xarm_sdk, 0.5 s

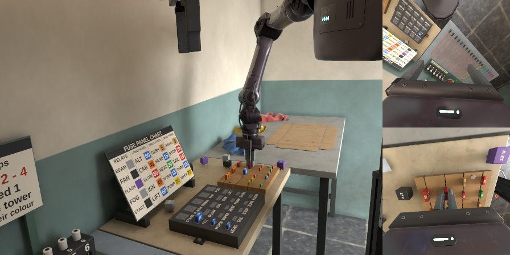R 169 -492 40, 0 0 -100, -79 61 0, 8. L 499 115 515, 0 0 -100, 0 100 0, 110. Base. Camera 578 645 498, -14 -96 -24, -99 16 -5
right.set_servo_cartesian([169.1, -491.8, 39.6, 179.9, -0.1, -127.4])
right.set_gripper_position(59)
left.set_servo_cartesian([498.7, 115.2, 515.5, 179.9, -0.1, 180.0])
left.set_gripper_position(850)
base.move(0.0, 0.0, 0.0)

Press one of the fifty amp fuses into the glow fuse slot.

right.set_servo_cartesian([187.3, -469.2, 78.5, 180.0, -0.1, -127.4])
right.set_gripper_position(0)
left.set_servo_cartesian([498.8, 115.1, 515.5, 180.0, -0.1, 180.0])
base.move(0.0, 0.1, 0.0)
